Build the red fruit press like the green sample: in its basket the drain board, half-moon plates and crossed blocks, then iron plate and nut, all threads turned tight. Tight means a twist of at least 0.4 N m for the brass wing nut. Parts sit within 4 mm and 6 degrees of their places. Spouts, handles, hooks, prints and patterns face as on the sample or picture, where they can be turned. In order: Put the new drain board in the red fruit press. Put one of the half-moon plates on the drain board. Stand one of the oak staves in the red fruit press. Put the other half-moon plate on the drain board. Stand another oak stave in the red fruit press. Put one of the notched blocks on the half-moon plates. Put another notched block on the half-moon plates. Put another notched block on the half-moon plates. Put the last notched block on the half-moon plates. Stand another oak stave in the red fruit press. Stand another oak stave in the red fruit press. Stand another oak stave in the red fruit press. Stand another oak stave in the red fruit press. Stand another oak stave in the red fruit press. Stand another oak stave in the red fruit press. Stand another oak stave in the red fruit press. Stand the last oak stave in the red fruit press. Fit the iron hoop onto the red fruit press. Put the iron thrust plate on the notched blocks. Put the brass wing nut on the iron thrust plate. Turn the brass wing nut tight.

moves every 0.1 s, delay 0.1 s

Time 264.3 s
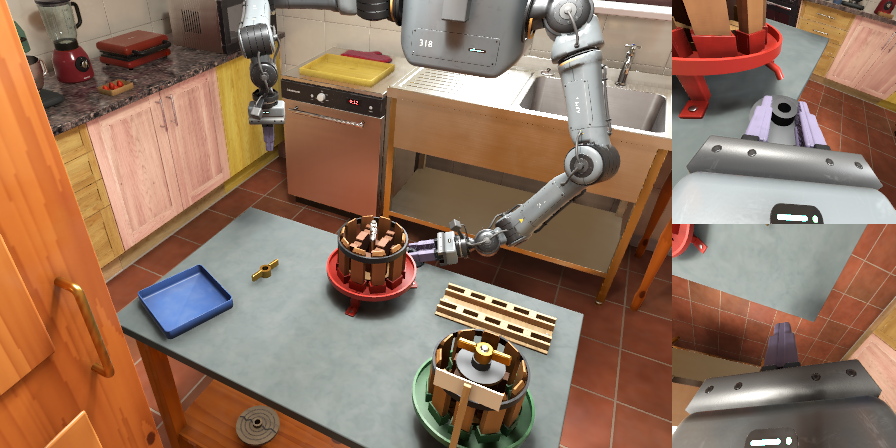C536 R447665565500600501400500497000e438577633 L548732531405527513514500599034e645645507

L500468499
L500453499e515474471
L500445498
L499442500
L500441501
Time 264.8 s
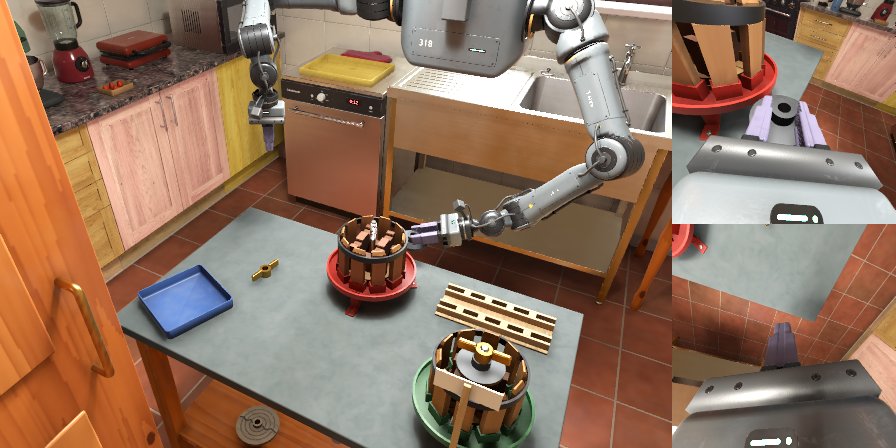C536 R447665564500600501400500497000e438577633 L548713531405528513514500599034e651634495

L499441500
L495449496500502501500
L488459491500504501500e503475482
L476469478500508502500e489476478
L465477467500511501500e479477476
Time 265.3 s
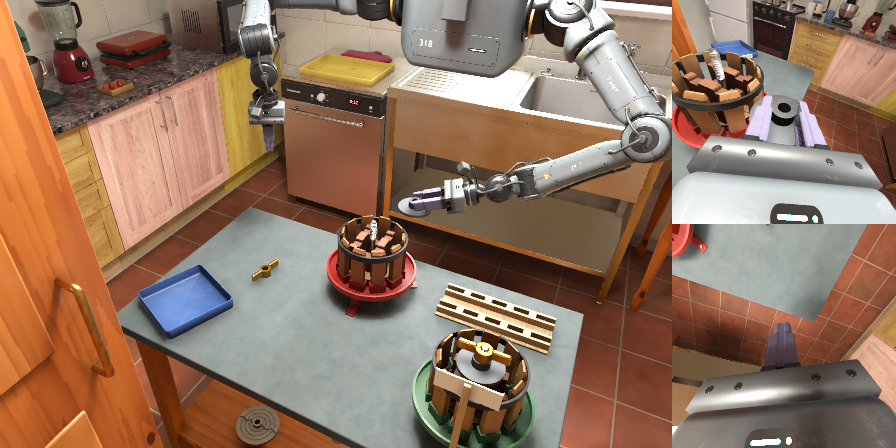C536 R447665565500600501400500497000e438577633 L546685529405528516516500599034e660618485

L458481459500513501500e471477476
L458482458500513500500e466478478
L459482459500512500500
L463486463500511500500
L474498474500508500500
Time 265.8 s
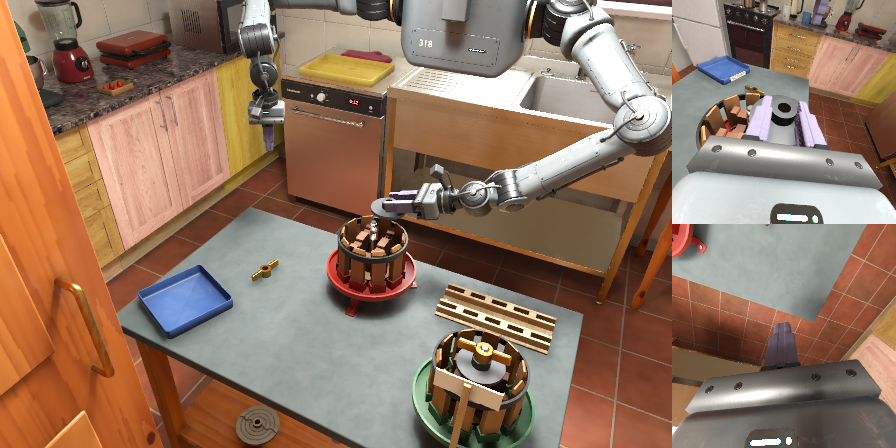C536 R447665564500600501400500497000e438577633 L524675509411527537539500592034e644606473

L485509485500504501500
L495509495
L499503499500500500500
hold
hold
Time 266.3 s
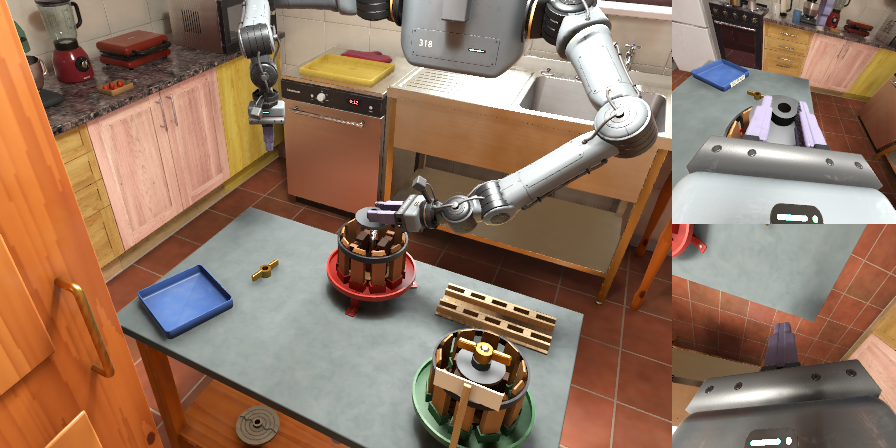C536 R447665565500600501400500497000e438577633 L517676501415527545546500589034e635606472

hold
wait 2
L500502499
L500504499
L500505500
L500505500
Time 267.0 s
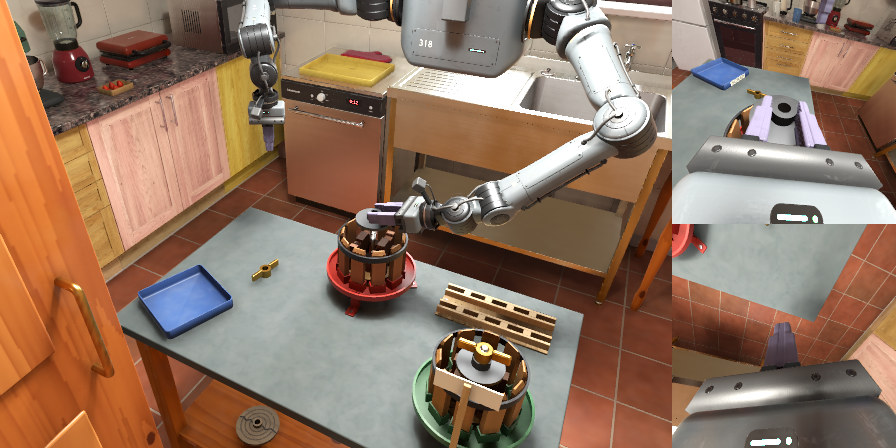C536 R447665565500600501400500497000e438577633 L517677501415527545546500589034e635607472

L500505500
L500504500
L500504499
L500505499
L500505500
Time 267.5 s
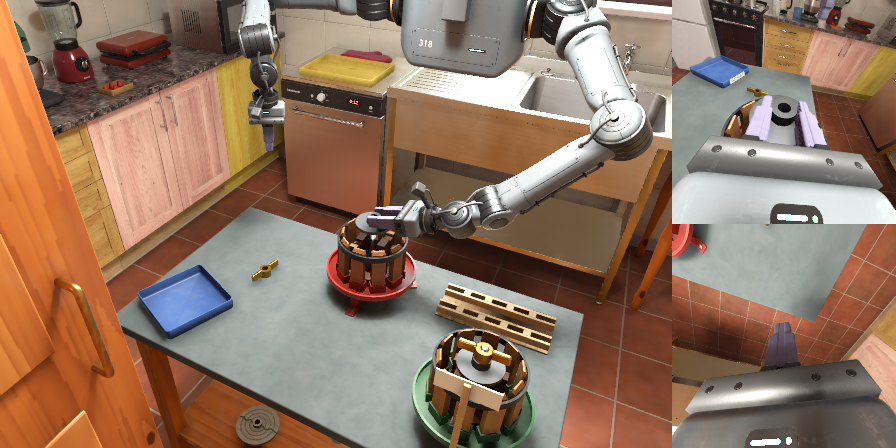C536 R447665565500600501400500497000e438577633 L517680501415527544546500589034e634609473

L500504500
L500504500
L500505500
L500505500
L500504499
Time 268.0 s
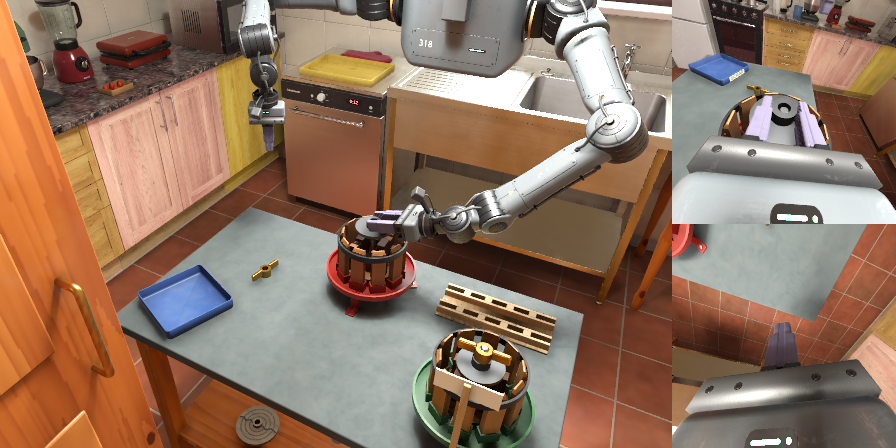C536 R447665565500600501400500497000e438577633 L517684501415527545546500589034e633611473

L500504499
L500505500
L500505500
L500504500
L500504500
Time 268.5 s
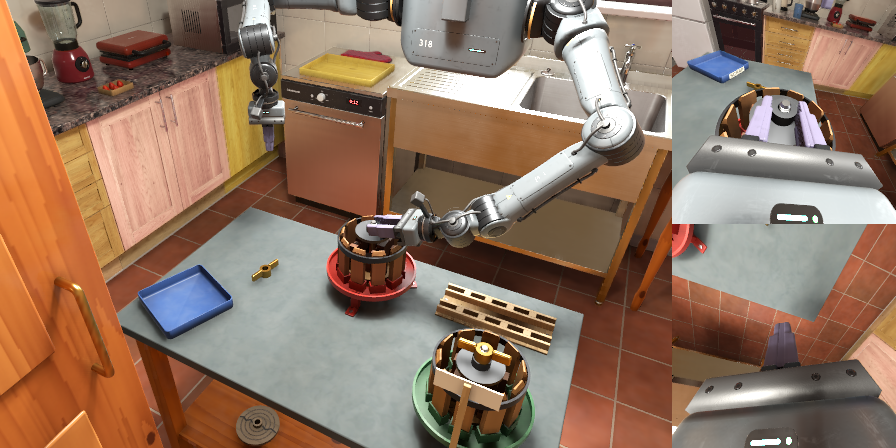C536 R447665565500600501400500497000e438577633 L517687501415527544546500589034e632613474

L500505500
L500505500
L500504500
L500504499
L500505499
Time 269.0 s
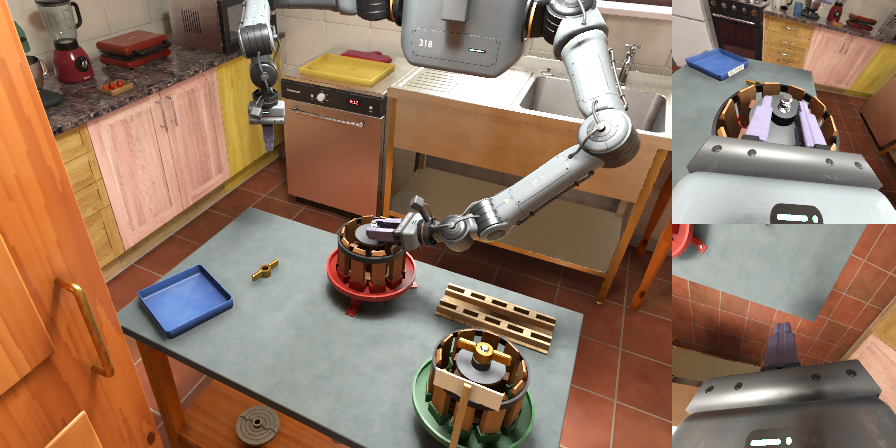C536 R447665565500600501400500497000e438577633 L517689501415527545546500589034e631615475

L500505500
L500504500
hold
L500503500
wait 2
L500499500
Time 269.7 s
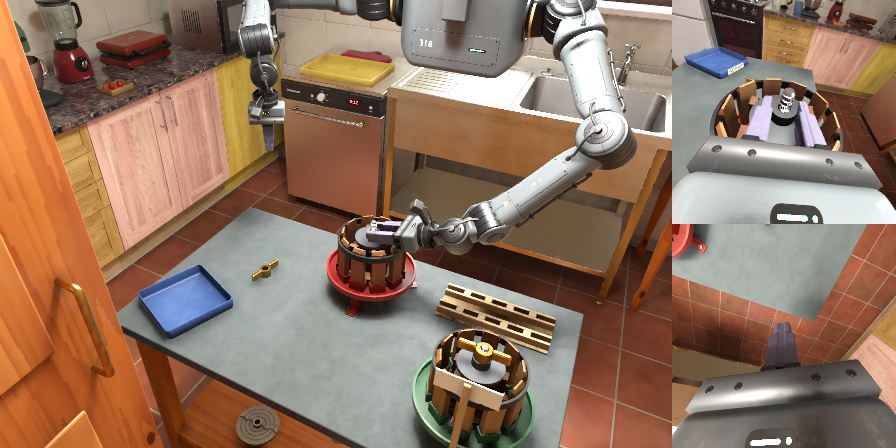C536 R447665565500600501400500497000e438577633 L517691501415527545546500589034e630616476

hold
hold
hold
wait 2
L499500499500500500517
hold
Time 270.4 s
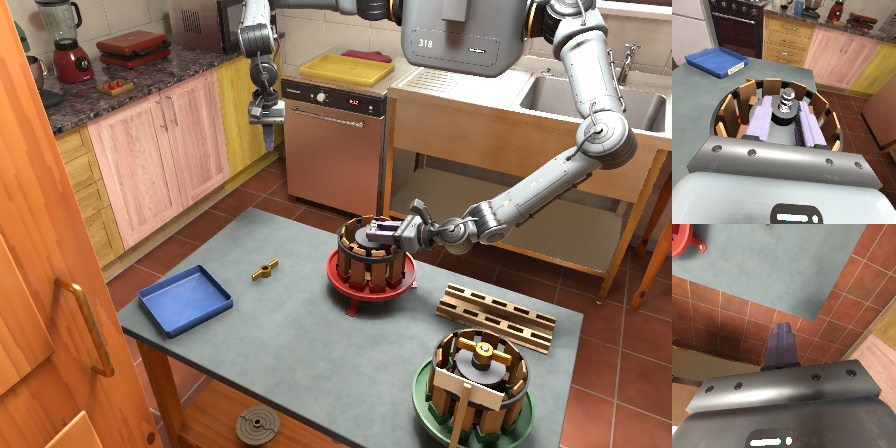C536 R447665565500600501400500497000e438577633 L517691501415527545546500589034e630616476

hold
hold
hold
hold
hold
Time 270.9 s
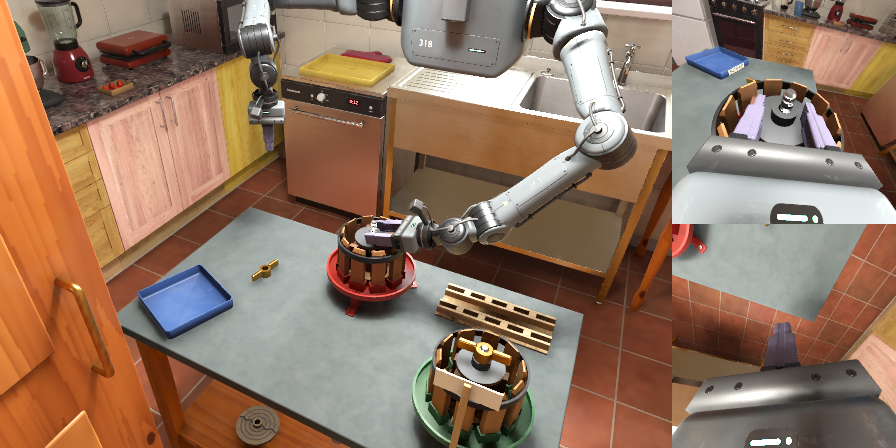C536 R447665565500600501400500497000e438577633 L516691501415527545546500589051e630616476

hold
R500503498500501500500 L504495500
R500507493500503500500 L510484498499500498500
R500518483500506500500 L523481492496500493500
R499532470500511500500 L540485487493500488500
R499542461500515500540 L555489483492501484500
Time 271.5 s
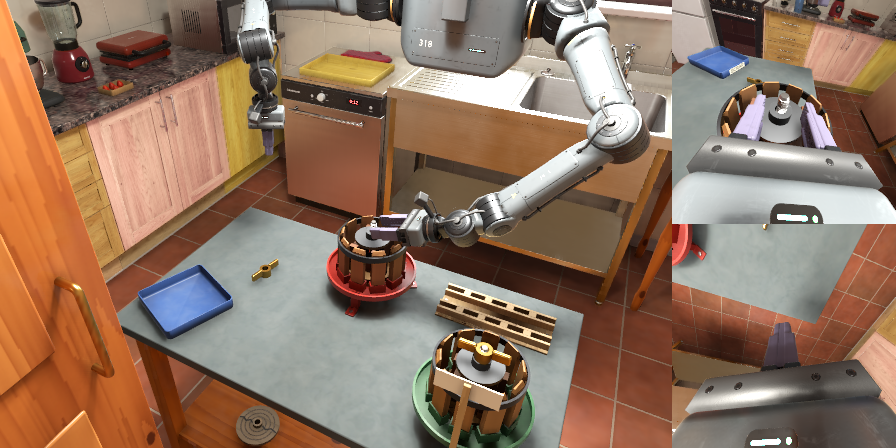C536 R447669561500600501400500502000e437579629 L521686500416532544546501589051e636609473

R499545457499517500540 L561490482491501482500
R499546456499518500540 L562490481491500482500e546460503
R498547456500518501540 L563490482491500482500e547468510
R498548455500518501540 L564490481491501481500e544472514
R498547454499517500533 L564490480491501481500
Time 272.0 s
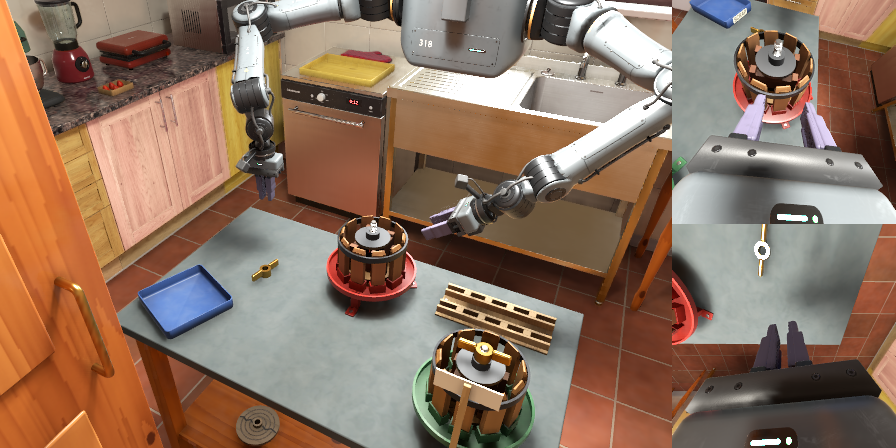C536 R446694538500600501406500533022e437592602 L554680490431564535546501589051e660587472

R498546456499517500500 L564489481491501481500
R498544458499517501500 L564489481490500481500e534483521
R499541466499514501500 L564489480490500481500e531488522
R499537478499508501500 L565489479491500481500
R499526489500504501500 L565488479491501481500
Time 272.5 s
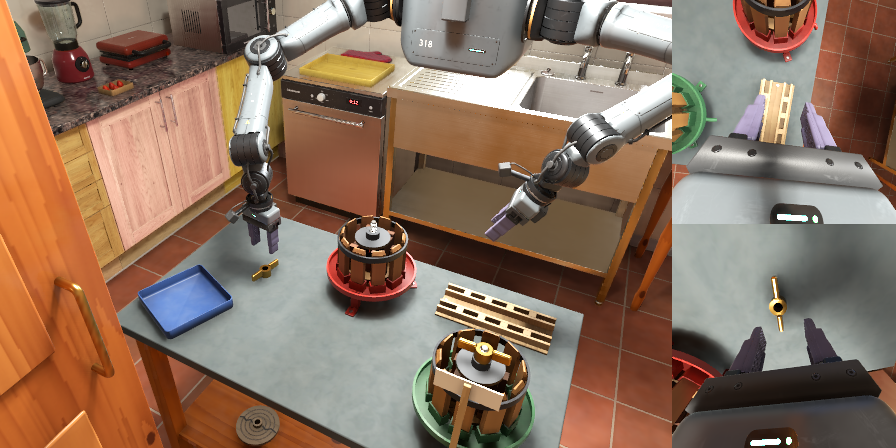C536 R445719516500600500420500560055e449608577 L588674479458588521547501588051e680576483

R499511497 L565487480491501481500
R499502499 L564487480491500481500
R499500501499500500500 L561488481491500482500
L549490484493500485500
L532493489496499490500
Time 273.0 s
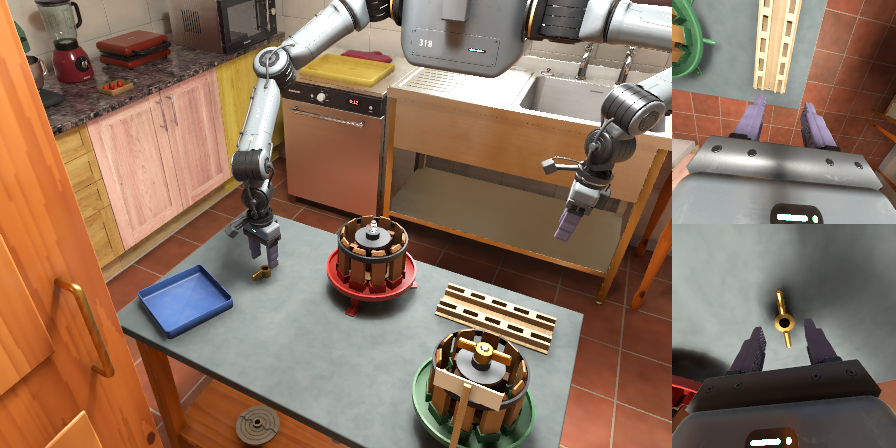C536 R445725513500600500422500563055e453612572 L623667468490599505548501588051e692573494

L516497494498500494500
L506499498499500497500
L501500499
hold
hold
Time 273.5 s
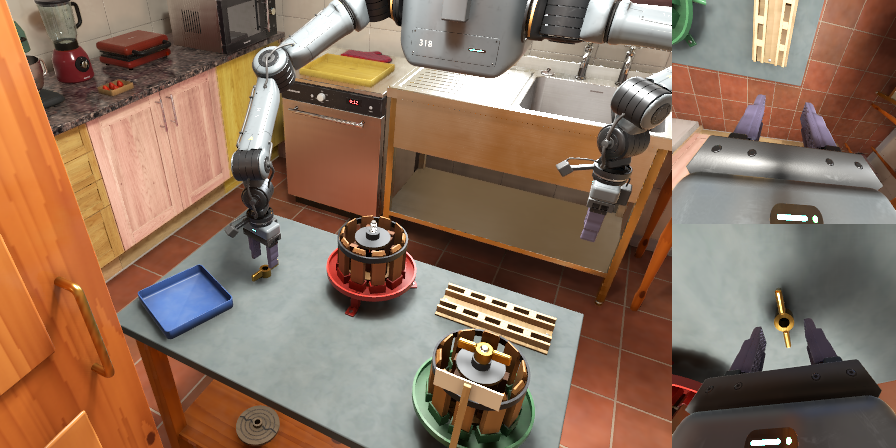C536 R445725513500600500422500563055e453612572 L632665466500600500547500588051e694574496

hold
R500502499
R500505499
R500512500
R499518500
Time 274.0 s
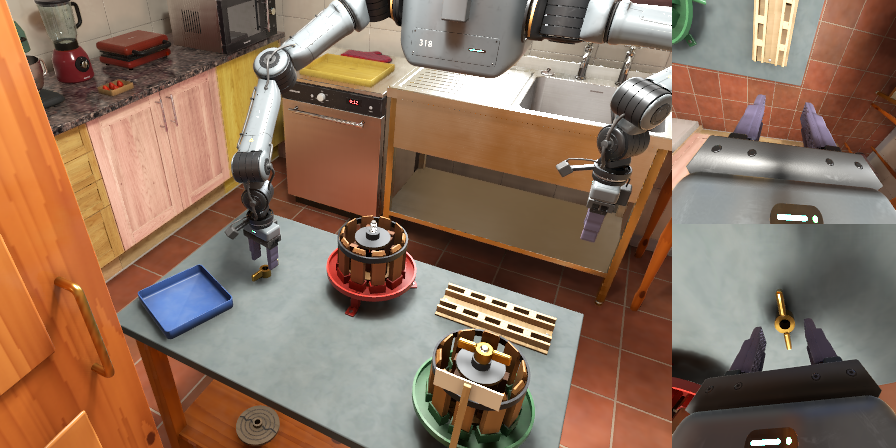C536 R445727513500600500422500563055e454612571 L632665465500600500547500588051e694573496

R500521500500501500500
R500520500
R500514500
R499507499
hold
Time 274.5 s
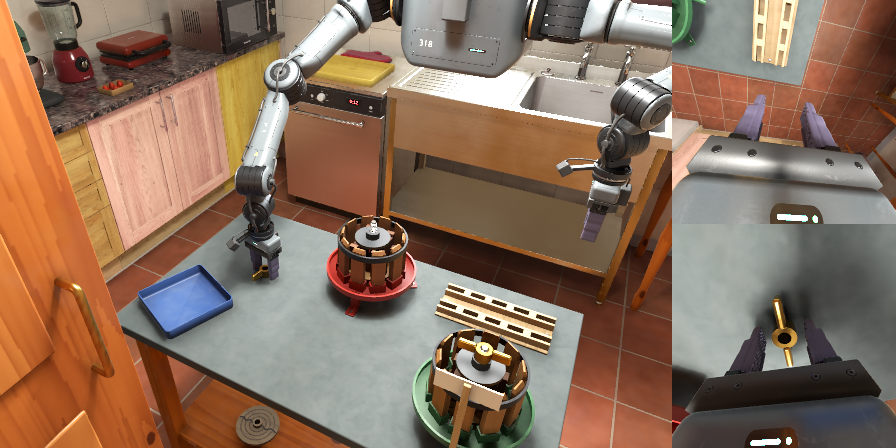C536 R444736513500600500423500563055e460618567 L632665465500600500547500588051e694573496

hold
R500500500501500500460
R500500500501500500460
R500500500500500500460
hold
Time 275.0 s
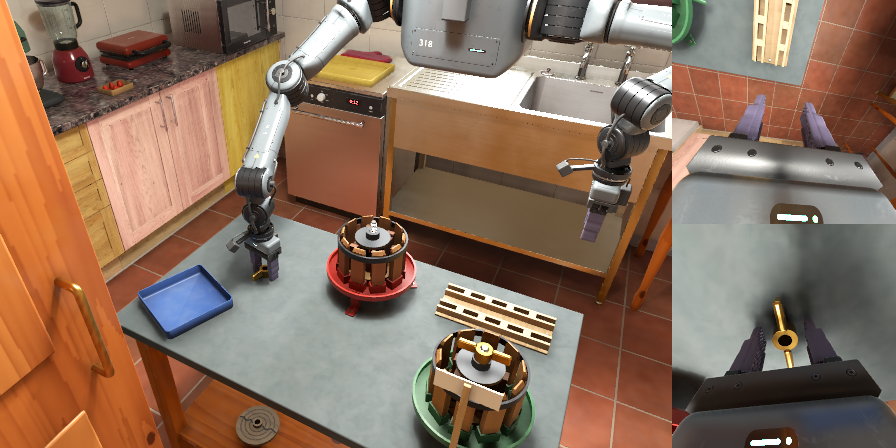C536 R444737513500600501423500563054e462619566 L632665465500600500547500588051e694573496

R500500500500500500460
R501500499500500500468
hold
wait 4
R503483499500502500500
R508465498500505500500
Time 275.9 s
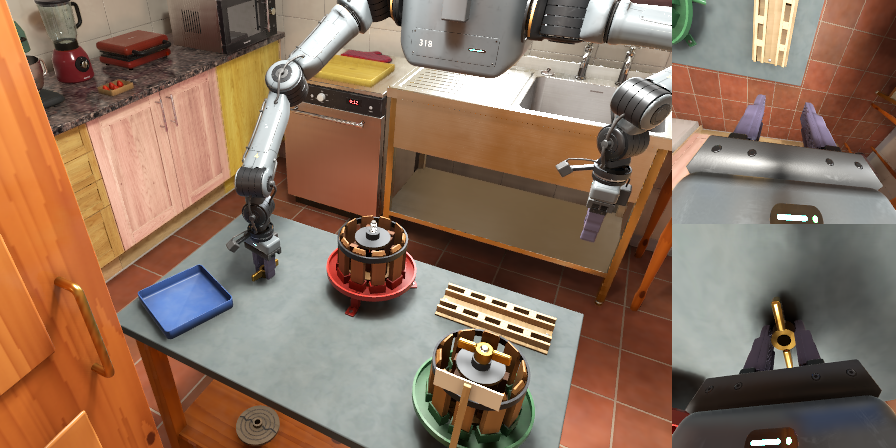C536 R444737513500600501423500563031e462619566 L632665465500600500547500588051e694573496

R516452497500513500500
R530450495500521499500e479480516
R539452494500525500500
R542453493500528500500
R543454493501529499500
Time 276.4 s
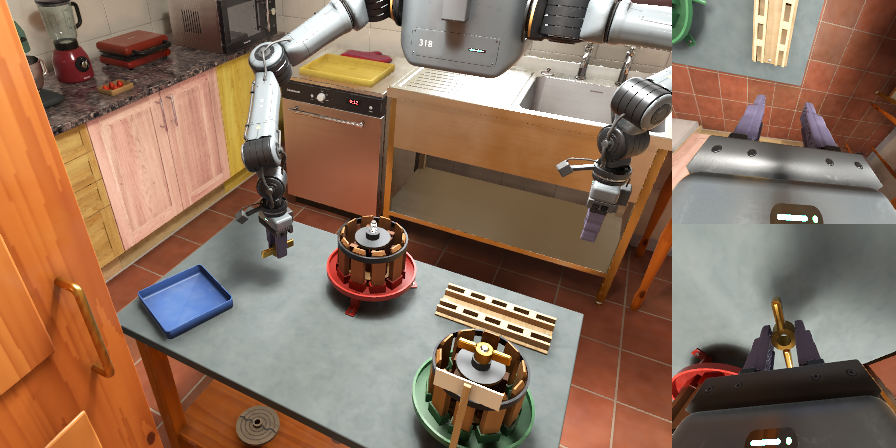C536 R457714511500600500444500583031e450609575 L632665465500600500547500588051e694573496

R543455492501529499500e499485488
R544457491500529500500e499473479
R546459492500530500500e501467474
R549464492501533499500e506465469
R553468492501535499500e513466464
